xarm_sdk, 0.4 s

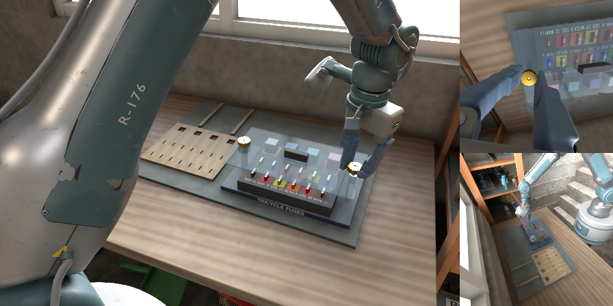R 573 -201 101, 2 6 -100, 40 91 6, 26. Base. Camera -29 -254 559, 71 37 -60, 44 -90 -4
arm.set_servo_cartesian([573.2, -201.3, 101.4, 176.4, 0.0, 156.5])
arm.set_gripper_position(247)
base.move(0.0, 0.0, 0.0)

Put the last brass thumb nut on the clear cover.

arm.set_servo_cartesian([580.6, -209.4, 100.9, 176.4, -0.1, 105.9])
arm.set_gripper_position(3)
base.move(0.1, -0.1, 0.0)
